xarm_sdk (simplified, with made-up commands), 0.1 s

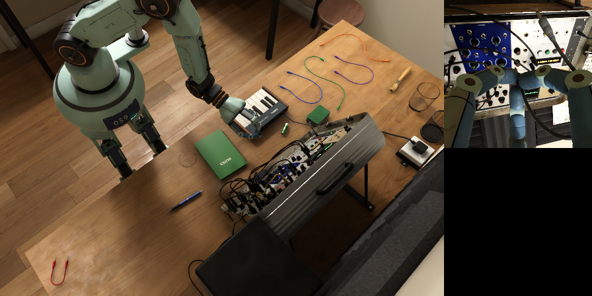R 493 281 158, 89 21 -39, 3 84 54, 4, tips 0 -9 144, 9 4 133, -10 4 133. Base. Camera 880 -187 1099, -39 31 -87, 66 75 -3
arm.set_servo_cartesian([493.0, 281.3, 158.0, 126.0, 48.2, 131.9])
arm.set_gripper_position(23)
arm.move_thumb(0.0, -9.3, 144.0)
arm.move_index(8.9, 4.2, 133.2)
arm.move_middle(-9.6, 4.3, 133.0)
base.move(0.0, 0.0, 0.0)

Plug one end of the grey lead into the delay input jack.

arm.set_servo_cartesian([518.0, 283.0, 144.1, 125.0, 48.5, 131.7])
arm.set_gripper_position(0)
arm.move_thumb(0.0, -7.2, 143.0)
arm.move_index(2.2, 2.2, 128.7)
arm.move_middle(-3.3, 3.0, 129.1)
base.move(0.2, -0.1, 0.0)
